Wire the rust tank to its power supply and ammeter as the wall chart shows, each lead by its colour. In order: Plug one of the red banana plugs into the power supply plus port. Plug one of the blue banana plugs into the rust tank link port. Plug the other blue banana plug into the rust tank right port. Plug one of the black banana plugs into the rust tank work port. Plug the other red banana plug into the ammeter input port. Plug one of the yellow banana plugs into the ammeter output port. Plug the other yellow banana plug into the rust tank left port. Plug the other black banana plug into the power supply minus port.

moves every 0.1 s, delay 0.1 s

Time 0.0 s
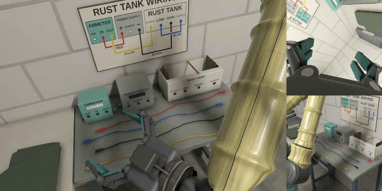C539 R479582317425510565442536427112e584509358

hold
R496505505501499499500
R489512514502498497500
R483520525503497495500
R480526534504495493500
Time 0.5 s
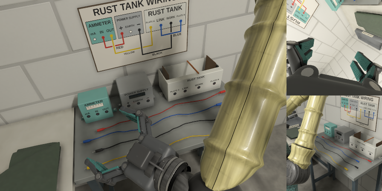C539 R477585321424511564444540427112e583510360

R482529540505495491500
R485530543505495490500
R489530544504495490500
R493529546504495490500
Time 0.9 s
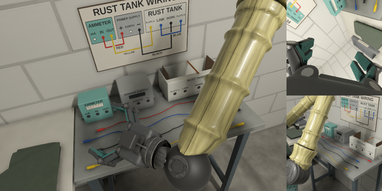C539 R470598338422518559456551426112e584517371

R499528548504496489500e522511525
R503527548504496489500e525509522
R507525547504496488500
R511525547503497488500
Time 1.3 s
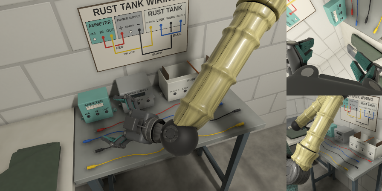C539 R470609356421526556468560427112e593523382

R515523547502498488500
R518522546502498488500
R522520545502498488500
R525519545501499488500
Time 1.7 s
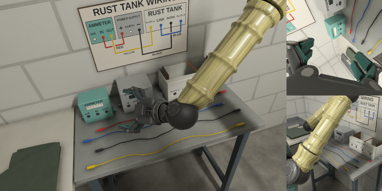C539 R478621379425539553484568428112e606526389

R528518543501500488500
R531517541501500488500
R533516539500500488500e530490494
R536514539499500488500
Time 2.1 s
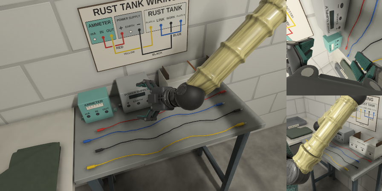C539 R489628395431550553496570429112e621526391

R538513537499501488500
R540512535499501488500
R542510533499501488500
R544509531499502488500
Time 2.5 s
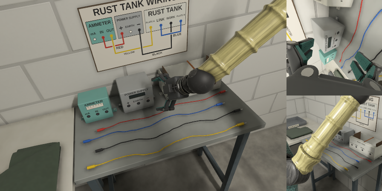C539 R509635412442563551510568427112e633521387

R545508529498502488500
R546507527498502488500
R548506525498503488500
R549506523498503488500
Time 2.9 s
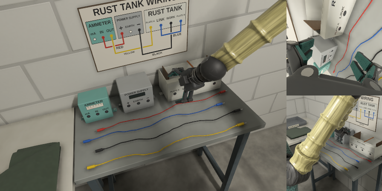C539 R529638424454573550519563425112e639513376

R546504520497503489500
R541503515497503490500
R537502512498503491500e457476456
R529501509499502493500
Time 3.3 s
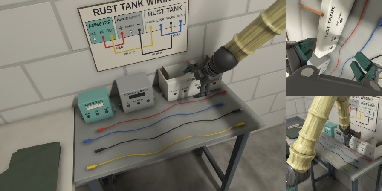C539 R549640431466581547525556421112e631501359

R520501506499502495500
R515502504499502496500
R512500503499501496500
R513500503499501497500
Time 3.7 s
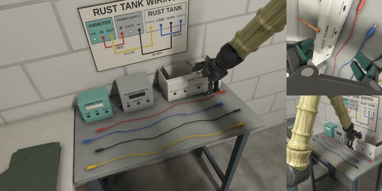C539 R558640434472584546526553419112e611495345

R514500503499501497500
R517501504499501497500e479503490
R521501505499501496500e476504489
R530500505498502494500e466508486
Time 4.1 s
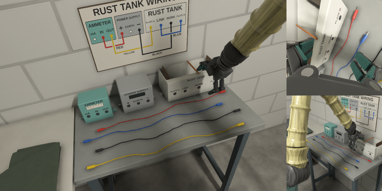C539 R563640435476586545528551418112e593496335

R537499506497503493500e463510488
R536499505497503493500e470509492
R530500504497502494500
R522500502498502496500
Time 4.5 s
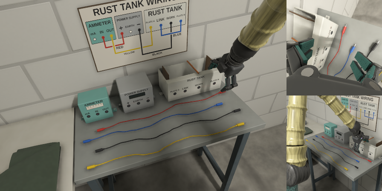C539 R577640437485589542529545415112e580499331

R515500501499502497500
R509500501499501498500
R504500501
hold
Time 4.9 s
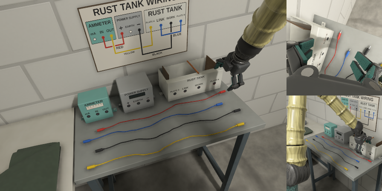C539 R585640437489591540529541414112e576501331

R501500499
hold
hold
R500511504498500499460
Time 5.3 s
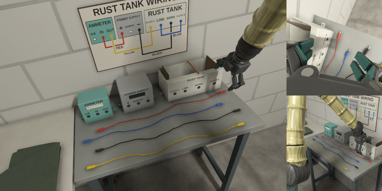C539 R585640437489591540529541414112e576501331

R501523508497500498460
R502533511496500498460
R503534511496500499500
R502528509497500499500e496514530
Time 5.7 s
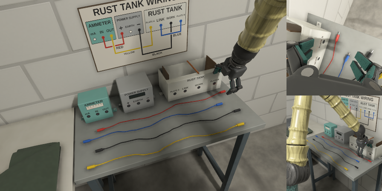C539 R586648440491593536530537412112e575505341

R501521507498500499500e493513522
R500513504498500499460e496508513
R501507501499500499462e499504507
R501502500
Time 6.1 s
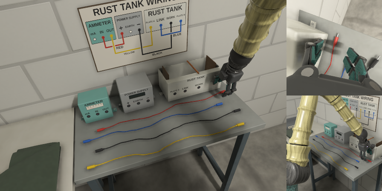C539 R587659444493595532530532410069e573510351

hold
hold
hold
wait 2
R499504504496501500483
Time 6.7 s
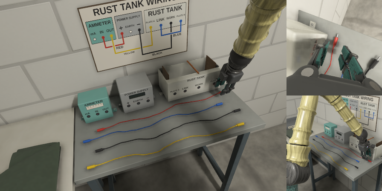C539 R587659444493595532531532410041e573510352

R499510508491502499500
R498514510489502498500
R499514509489502497500
R501514506491502498500
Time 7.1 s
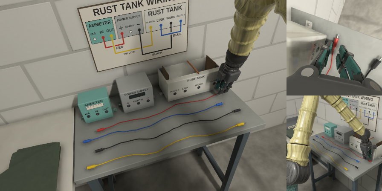C539 R586663446494597522529523407024e564518356

R500514503493501499500
R500510499493500498500
R501505496492500497500
R500502494492500497500
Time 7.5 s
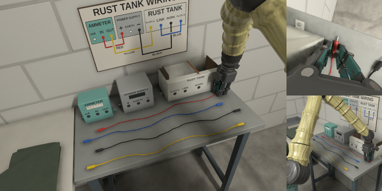C539 R587668448496599511527511405024e557526362

R500501495494500498500
R501503497496500499500
R501503499
R500503500
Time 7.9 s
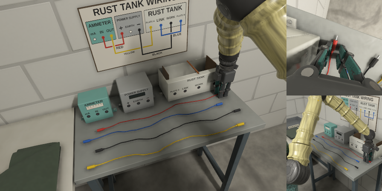C539 R587669446500600500528500404024e554530363

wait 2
R500502500
R500501500500500500490
R500501500500500500490
R500501500501500500490
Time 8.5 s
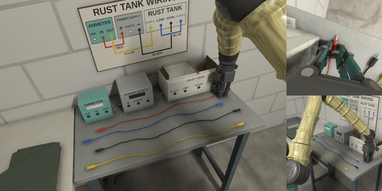C539 R587669446500600499528499404022e553530363

R500501500501500501493
R500500500500500501488
hold
hold
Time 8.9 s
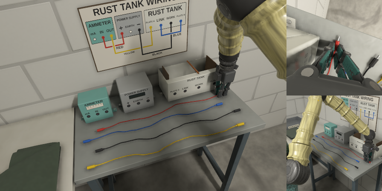C539 R587669446500600500528500404011e554530363

hold
Re504497501
Re518489505
Re531482509
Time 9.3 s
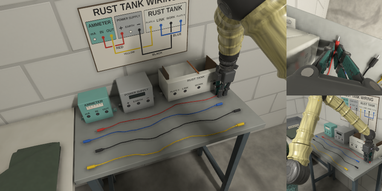C539 R587669446500600500528500404011e554530363

R500500500500500500500e536481510
Re536483510
Re536485511
Re535487511
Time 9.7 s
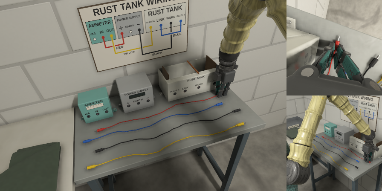C539 R587669446500600500528500404011e568522367

Re533489510
Re533491510
Re532492509
Re531493509
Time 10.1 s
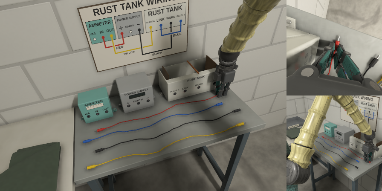C539 R587669446500600500528500404011e582517370

Re531495510
R500497500e529495507
R498485499501499501500e520489494
R494471496504498501500e509482479
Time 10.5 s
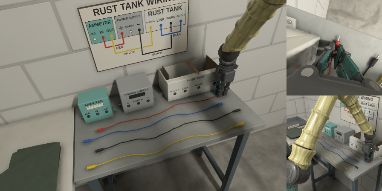C539 R587668446500600500528500404011e595515373

R483464490508495502500
R474463486512492503500
R470464484514490504500
R468466483515490505500
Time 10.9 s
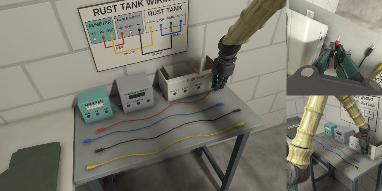C539 R579653442496599514536514408011e597505360

R466468483513488504500
R462472482511486503500
R459479482509484502500
R458484483507483501500
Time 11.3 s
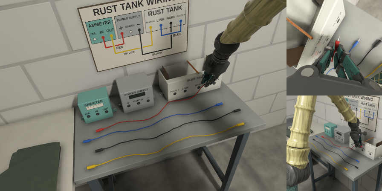C539 R563640435487594531552533421011e598497343

R459490483505482500500
R459494483503482499500
R459498484502482497500
R460500485502482496500
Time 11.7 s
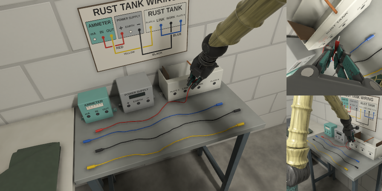C539 R545636429480592533571536440011e597495337

R460500485503482497500e496504506
R461500485503482497500e498503508
R462500484503482497500
R460500484503482497500
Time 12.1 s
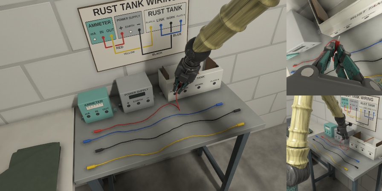C539 R530637424478592531585534459011e593497338

R459501484503482497500
R460502485502482497500
R460506485501482497500
R460510484500482496500
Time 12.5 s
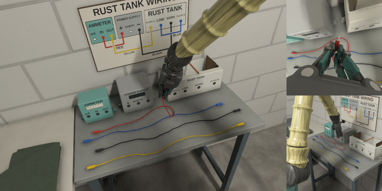C539 R510637417474593528595530488011e588499340

R460514483499483493500
R461518483497485491500
R463524484495487489500
R466529485494488488500e465528521
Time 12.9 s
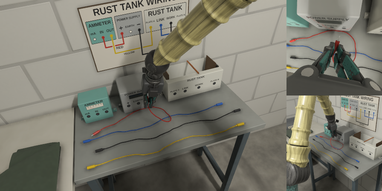C539 R493644410480596519598519511011e578505346

R468530486494490487500e463531519
R470528488493492487500
R478521496492495490500
R487514504492497494500
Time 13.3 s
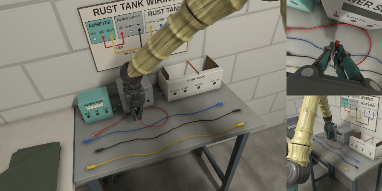C539 R479656405497600506597502524011e562518355

R495506507495499498500
R498501505
R499499501500500500500
R500500500
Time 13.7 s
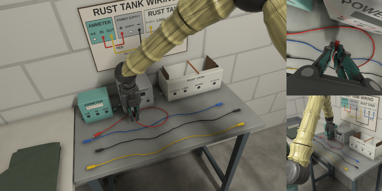C539 R477659408500600500597500525011e559525362

hold
R500500501
hold
hold
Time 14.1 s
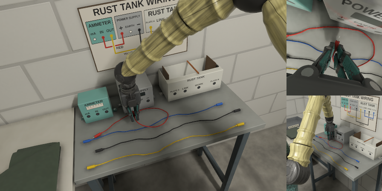C539 R477659408500600500597500525011e559526363

hold
R494500508
R488500516
R488501517
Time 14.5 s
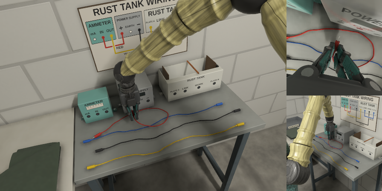C539 R475659410500600500597500525011e558526363

R492501514
R496499512
R497499510
R498500506
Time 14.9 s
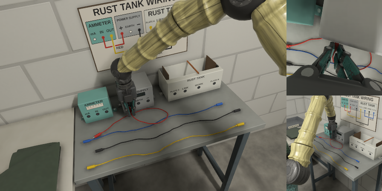C539 R472659416500600500597500525011e556531367

hold
hold
hold
R499499504
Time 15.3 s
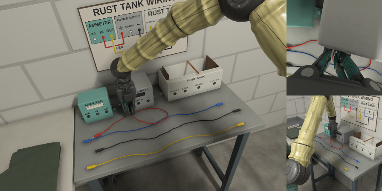C539 R472660417500600499597500525011e556532368

R498498508
R498498510
R497499511
R498499509
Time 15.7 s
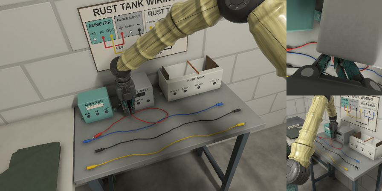C539 R471660419501600498597500525011e556533369

hold
hold
R499499503
R500499500
R501499500
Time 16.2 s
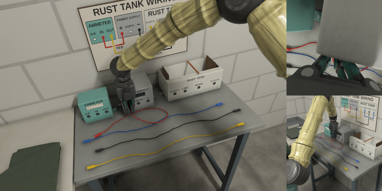C539 R471660419501600498597500525011e556533369

hold
hold
R501498500501500500514
hold
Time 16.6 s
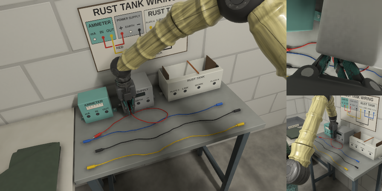C539 R471660419500600499597500526011e556533369

hold
hold
hold
hold
hold
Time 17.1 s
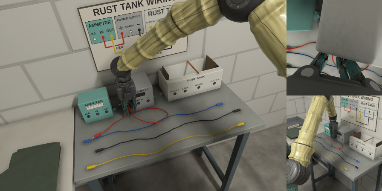C539 R471659419500600500597500526025e556532368

R499489494504499502500
R498479488508497504504
R494478484510493506500
R488486485510489508507
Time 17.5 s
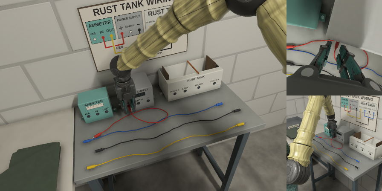C539 R471654416496600508596502529029e557527363

R484493488510487509500
R483494488509486509503
R483493486508485509500
R484494487507484508500
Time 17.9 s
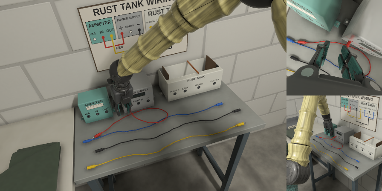C539 R463650411481596520587508548037e558521354

R485497488506483506500
R484497488506483504503e505499506
R485497488506483502500e504501508
R486497489506482500500
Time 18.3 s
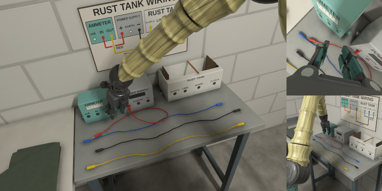C539 R456648406468592523572508569040e560519354

R487499490506482499500
R487500490506482498500
R488500490506482497500
R488501490506483497500
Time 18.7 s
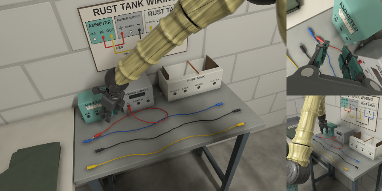C539 R451648402465591522553500585040e561521357

R489502490506483497500
R487504489506482497500
R486505489506482497500
R485507488506483497500
